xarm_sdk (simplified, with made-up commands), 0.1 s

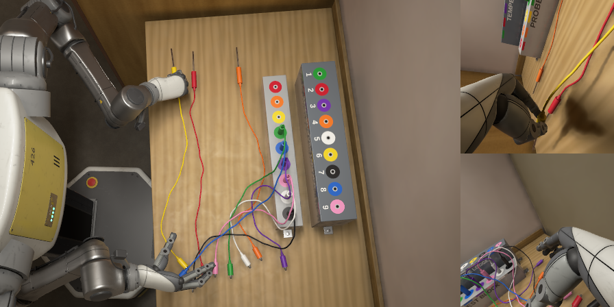R 407 -112 213, 54 67 -50, 78 -63 0, 104, tips 9 -10 133, 25 112 135, 7 113 135, -11 113 131. L 326 401 75, -6 64 -77, -99 -14 -4, 2, tips 16 -37 134, 17 -63 135, 7 -48 69, -11 -46 61. Base. Camera 512 -169 1460, -1 24 -97, 100 2 -1
right.set_servo_cartesian([406.7, -112.1, 212.9, 179.8, -59.7, 51.2])
right.set_gripper_position(850)
right.move_thumb(8.8, -10.0, 133.1)
right.move_index(24.9, 112.3, 134.9)
right.move_middle(6.5, 112.7, 135.3)
right.move_ring(-11.4, 113.1, 131.3)
left.set_servo_cartesian([326.1, 400.7, 75.4, -177.3, 39.6, -80.1])
left.set_gripper_position(17)
left.move_thumb(16.3, -37.0, 134.1)
left.move_index(17.0, -62.8, 135.4)
left.move_middle(6.8, -47.6, 69.2)
left.move_ring(-11.2, -45.6, 60.8)
base.move(0.0, 0.0, 0.0)

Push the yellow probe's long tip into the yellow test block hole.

right.set_servo_cartesian([406.9, -112.1, 212.7, 180.0, -59.7, 51.0])
right.move_index(24.9, 112.2, 134.9)
right.move_middle(6.5, 112.7, 135.4)
right.move_ring(-11.4, 113.0, 131.4)
left.set_servo_cartesian([355.8, 389.8, 104.1, -174.3, 30.3, -75.1])
left.set_gripper_position(2)
left.move_thumb(17.3, -51.0, 130.1)
left.move_index(19.0, -49.7, 130.6)
left.move_middle(6.7, -48.5, 67.6)
left.move_ring(-11.2, -46.3, 60.3)
